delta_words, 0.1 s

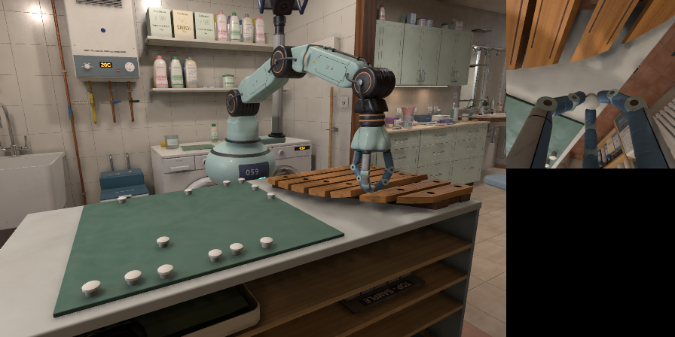R 290 208 710, 1 100 -4, 44 -4 -90, 20, tips 0 -17 146, 17 10 146, -16 9 145. Base. Camera 294, -1 21 98, 100 3 0

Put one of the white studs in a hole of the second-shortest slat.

R right 43 down 1 away 32 tipaway 1 close 15t500513493i482490490m516490490 B500500500
